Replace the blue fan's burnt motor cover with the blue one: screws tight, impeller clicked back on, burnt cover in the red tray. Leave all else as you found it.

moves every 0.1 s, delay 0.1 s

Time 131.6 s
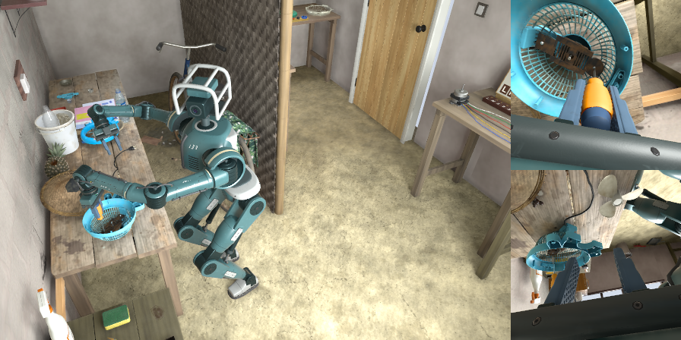C538 R323781642541576449581496559046e346769721 L328797551504600500508500400029e397756533

L499509502501444498500
L498509502501444498500e502505498
L498509502500444498500
L497509501500444499500
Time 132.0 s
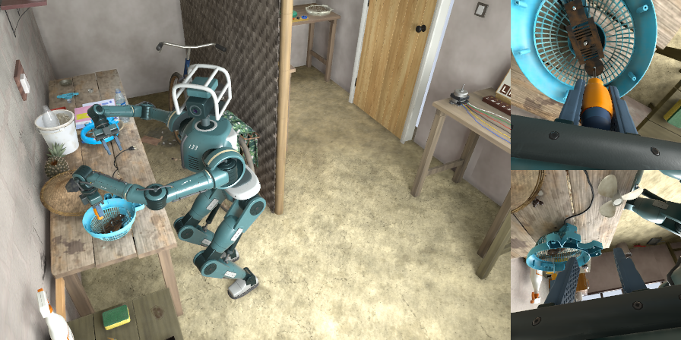C538 R323781642541576449581496559046e346769721 L327797552503600503570500429029e397757533

L497509500501444499500
L497509499501444499500
L497509499501444498500e501504498
L497509498500444498500
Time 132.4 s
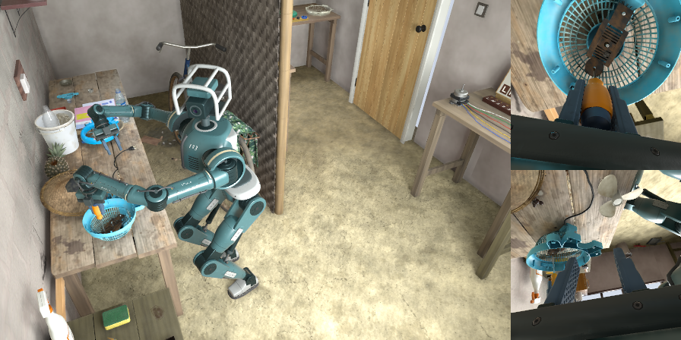C538 R323781642541576449581496559046e346769721 L326796552499600505600501500029e398759532

L497509498500444499500
L498508497500448499500
L498506497501466499500
L499503498
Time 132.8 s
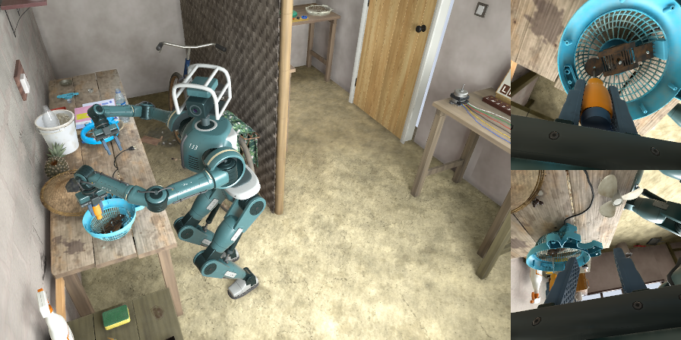C538 R323781642541576449581496559046e347768721 L325796552496600503571501570029e398759532

L499499499
L500496500499502499500
L501495501499521500500
L502497502500542501500
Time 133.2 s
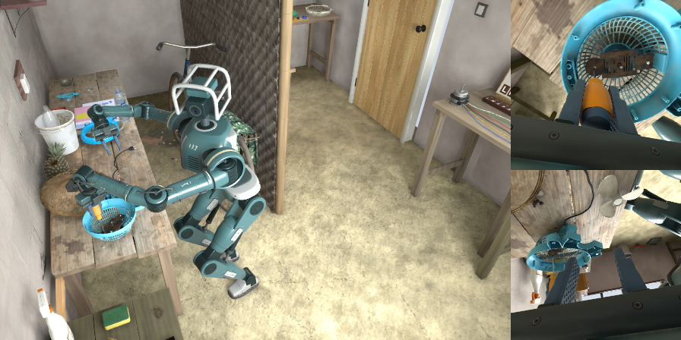C538 R323781641541576449581496559046e347768721 L325796551496600503563500577029e398759533

L502499502500552501500e499495500
L503499501500554500500
L503499501500554500500
L504500500500554501500
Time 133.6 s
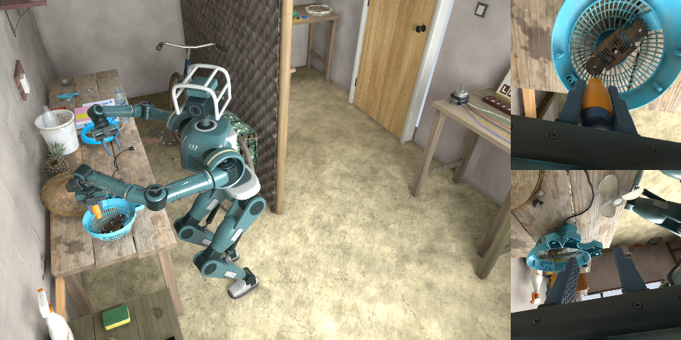C538 R323781641541576449581496559046e346768721 L326795552499600505598500519029e397757533

L504500499500554501500
Re500501500 L503501498500554500500e499495501
L502500498500554500500
L502499498500554501500
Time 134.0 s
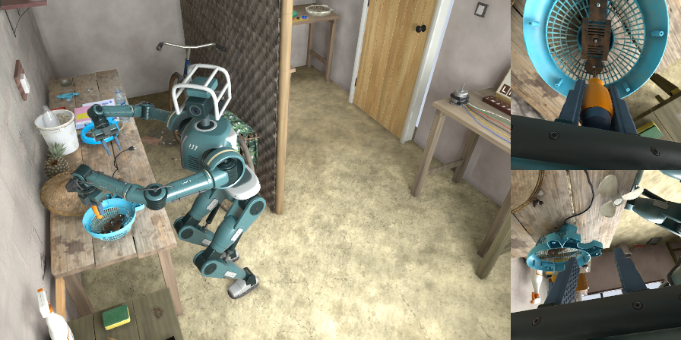C538 R323781641541576449581496559046e346768721 L327795552503600504582500443029e397756533

L502500498500554501500
L501501497500554500500
L500500497500554500500
L500500497500554501500e500494499
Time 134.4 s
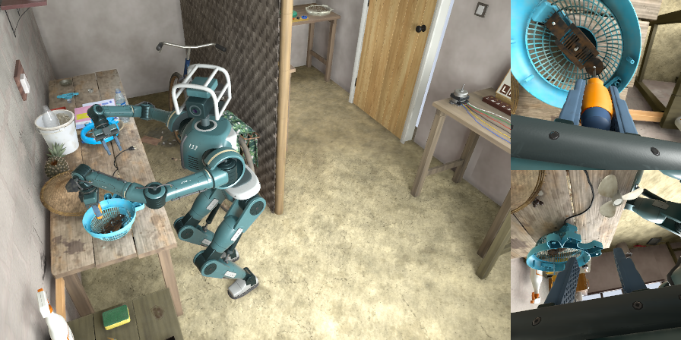C538 R323781641541576449581496559046e346769721 L328795551505600501516500401029e397756534

L499500497500554501500
L498499496500554501500
L498499497500554501500
L498500498500554501500
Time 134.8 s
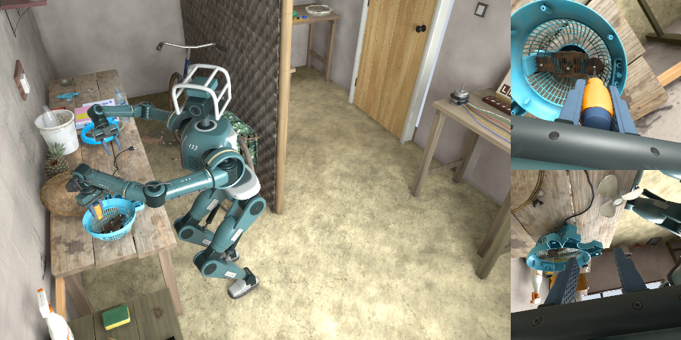C538 R323781641541576449581496559046e346769721 L327795549504600497433500426029e397754534

L497500498499554501500
L497500499499554501500e502496497
L497500500500554501500
L497500500500554500500
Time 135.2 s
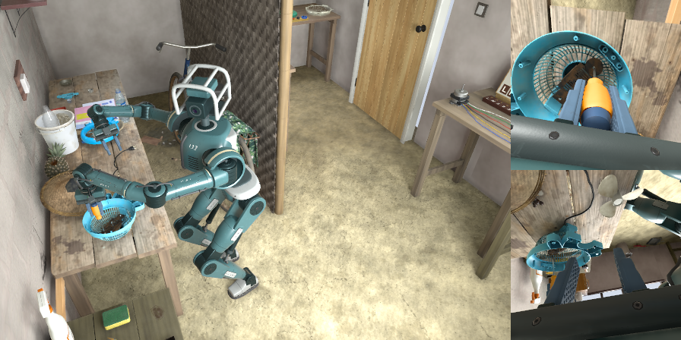C538 R323781641541576449581496559046e346769721 L326795549500600495401500487029e398754533

L496500501500554500500
L497500502500554501500
L498500502500554501500e501498497
L498500503500554501500
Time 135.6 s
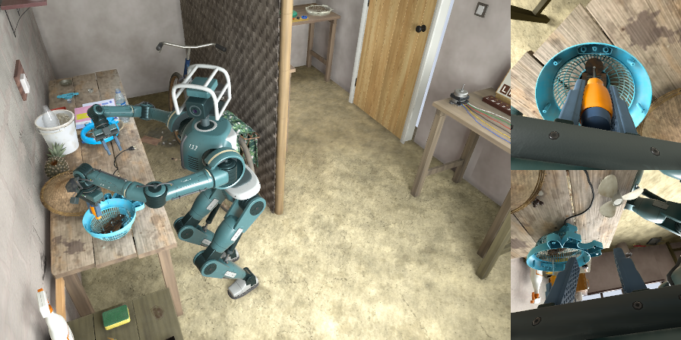C538 R323781641541576449581496559046e346769721 L325795549497600496421500562029e398754532

L498499504500554501500
L499500503500550500500
L500500501500532500500
L500500501500512500500
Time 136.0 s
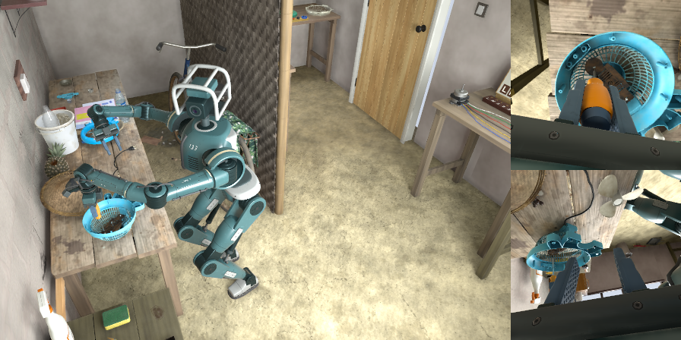C538 R323781641541576449581496559046e346769721 L324795550495600499487500599029e399754532

L500500500500502500500
hold
hold
L500501501
L500503501
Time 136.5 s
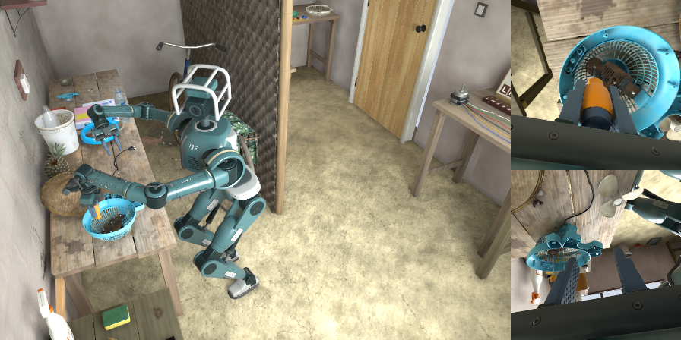C538 R323781641541576449581496559046e346769721 L324795550495600500498500600029e398754532

L501505501
L501506500
L501506500
L501508500500497500500
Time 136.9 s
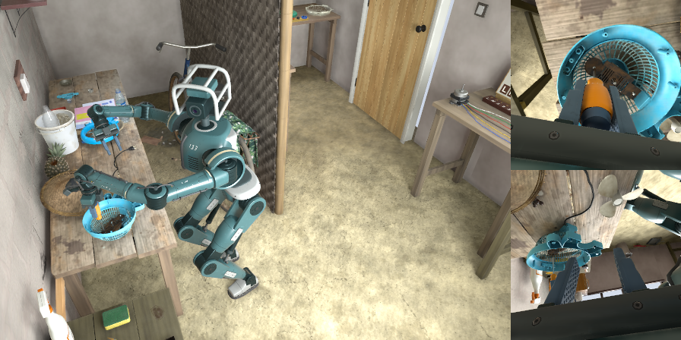C538 R323781641541576449581496559046e346769721 L324796551495600500498500600029e399755531

L501508498500478499500e501502499
L501508497501457499500
L501508496501447499500
L502508496501445498500e500501501
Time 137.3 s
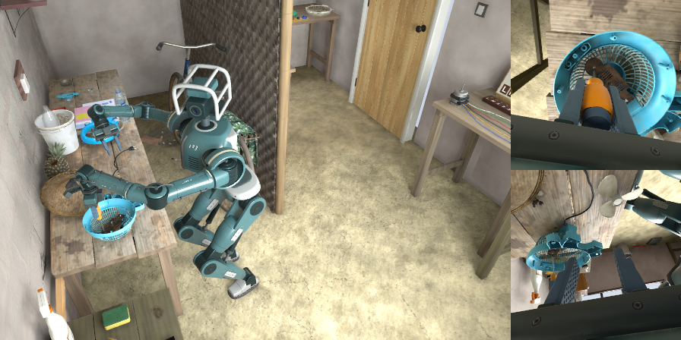C538 R323781642541576449581496559046e346769721 L325796550494600498468500595029e399755531

L503508497501444498500
L503508498500444498500
L504508499500444498500
L504508499500444498500
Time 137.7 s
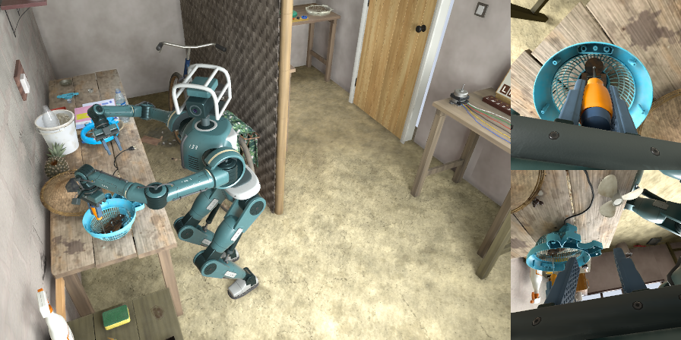C538 R323781641541576449581496559046e346769721 L326796549497600495406499535029e398755532

L504508499501444498500e499502502
L504508500501444498500
L504508501501444498500
L504508502500445498500
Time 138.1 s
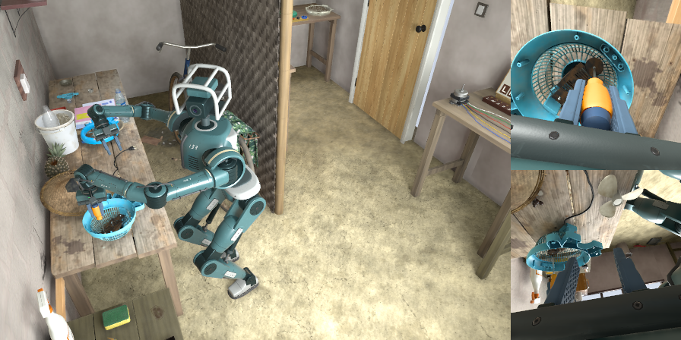C538 R323781642541576449581496559046e346769721 L327796549500600495406499466029e398754532

L504508502501445498500
L503508503501444498500
L502508503501444498500e498505501
L501508503501444498500e498504501
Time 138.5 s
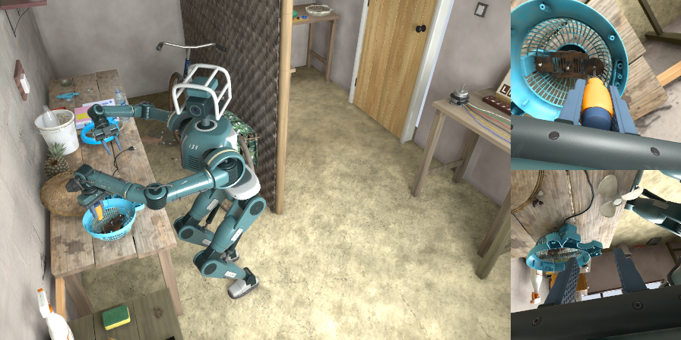C538 R323781641541576449581496559046e346769721 L328796550503600498459499409029e398756533

L501508503502444498500e499506500
L500508503501444498500e500506500
L499508503501444498500e501506500
L499508503502444498500e500506499
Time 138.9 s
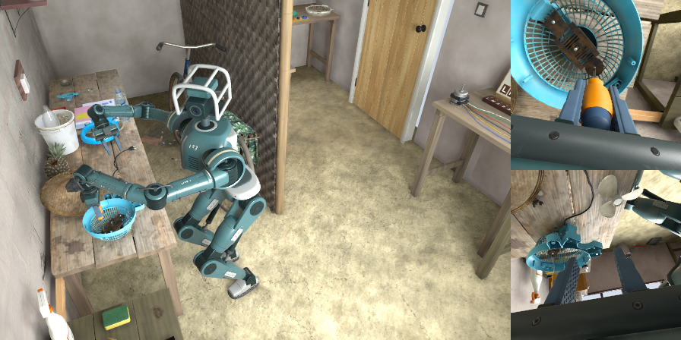C538 R323781642541576449581496559046e346769721 L328796551503600501536500407029e398757533

L498508502502444498500
L498508502501444498500
L497508501501444498500
L497508500501444499500
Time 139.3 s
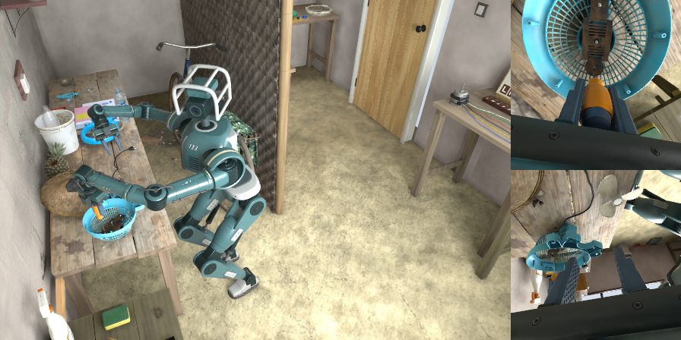C538 R323781642541576449581496559046e346769721 L327796552501600504592500462029e398758533

L497508499502444499500e502507497
L497508499501444499500e503505497
L497508498501444498500e502505499
L498508498501447498500e502506499
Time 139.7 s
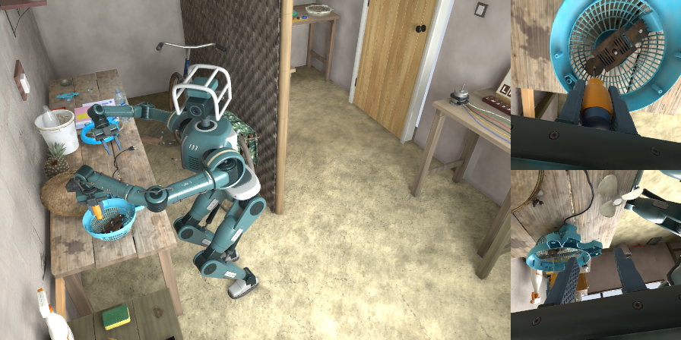C538 R323781641541576449581496559046e346769721 L326796552497600504592501539029e398759532

L499506498501466499500
L499503499
L499499500
L500495500500502499500
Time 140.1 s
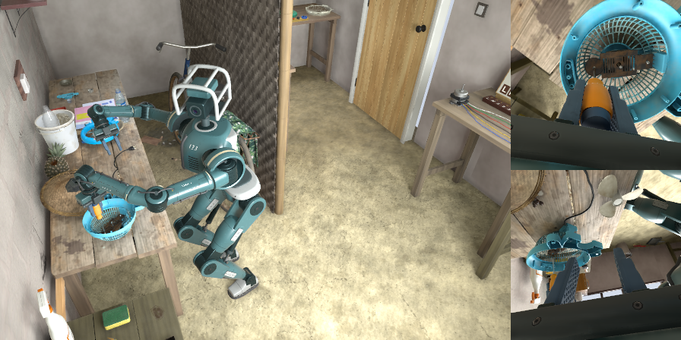C538 R323781641541576449581496559046e346769721 L325796552496600503563500578029e398760532

L501494501500521500500
L502496502500542501500
L503499502500552501500
L503500501500553500500
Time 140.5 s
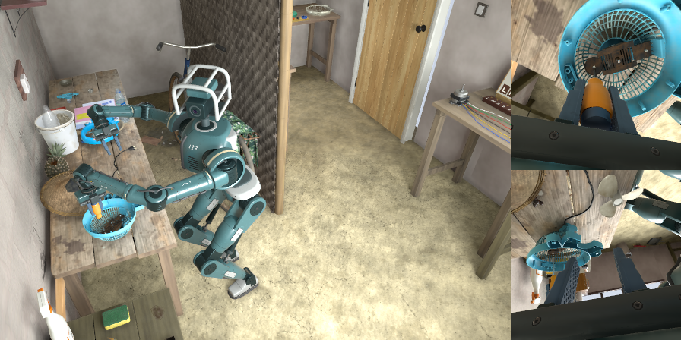C538 R323781641541576449581496559046e346769721 L325795552497600504583500556029e398759533

L503500500500553500500e499495501
L503500500500554501500
L504500499500554501500
L504501498500554500500
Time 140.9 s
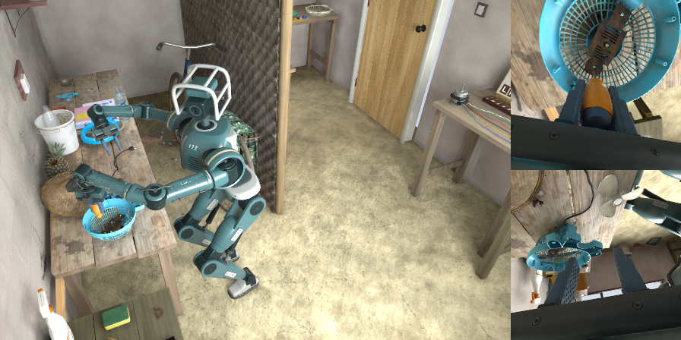C538 R323781641541576449581496559046e346769721 L326794552501600505598500480029e397757533

L502500498500554500500
L502500498500554501500e499494501
L502500497500554501500
L501499496500554501500
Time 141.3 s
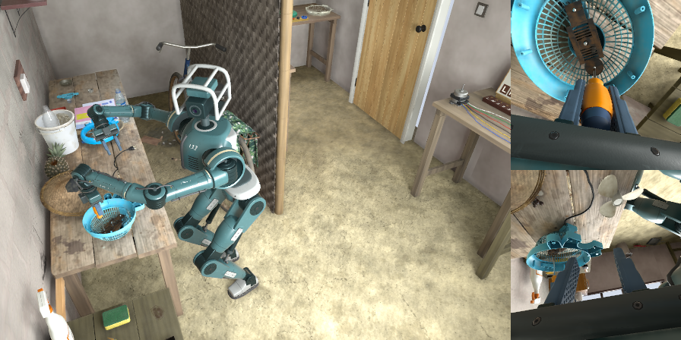C538 R323781641541576449581496559046e346769721 L328795552504600503554500416029e397756534

L500500497500554500500
L500500497499554500500
L499500497499554501500e501496499
L499500497500554501500
